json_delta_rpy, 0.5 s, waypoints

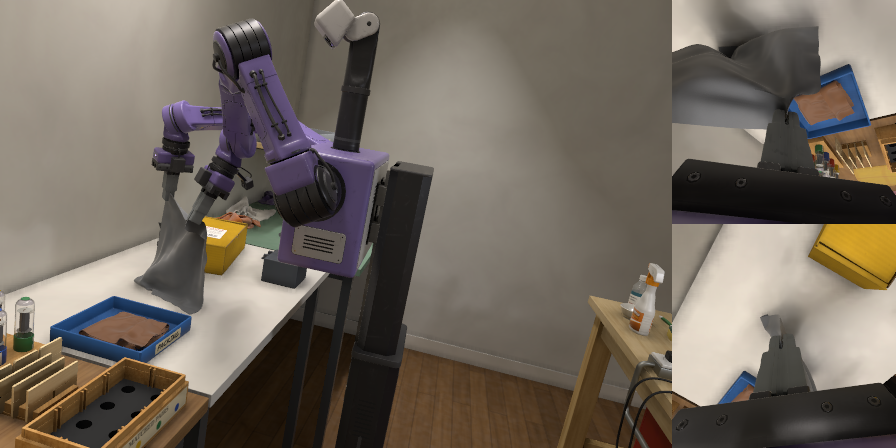R 516 -92 247, 9 -8 -99, -69 -72 0, 2. L 379 27 235, 31 23 -92, -70 71 -7, 2. Base. Camera -146 1205 554, 15 -96 -22, -97 -19 17

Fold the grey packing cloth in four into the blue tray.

{"right": {"position": {"x": -43.3, "y": -39.0, "z": -40.0}, "rotation": {"roll": -0.5, "pitch": 0.0, "yaw": 0.0}, "grip": 0.03}, "left": {"position": {"x": -33.5, "y": -37.1, "z": -40.0}, "rotation": {"roll": -0.9, "pitch": 0.8, "yaw": 0.0}}}
